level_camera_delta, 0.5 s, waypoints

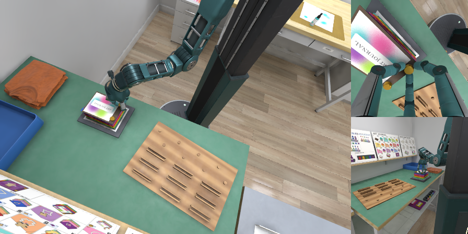R -141 764 424, 1 100 1, 100 -1 -7, 22, tips 0 -20 153, 17 10 152, -16 9 153. Base. Camera 863, 14 89 44, 99 -15 0

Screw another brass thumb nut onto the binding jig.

R499500499499512501480t500510496i488493494m513493493 B500500500
